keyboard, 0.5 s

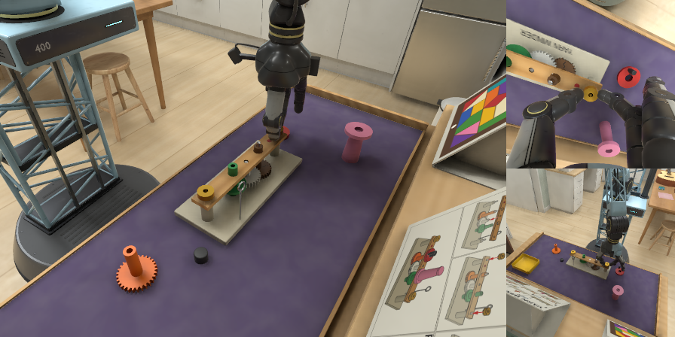R 65 375 576, 1 100 0, 27 0 96, 23, tips 0 -24 175, 30 102 174, 0 22 178, -30 95 176. Camera 1277, 3 65 76, 100 -4 0

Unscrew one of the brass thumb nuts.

> e5 z4 thumb 0 -10 3 index 0 -4 3 middle 0 14 5 ring 0 1 -1
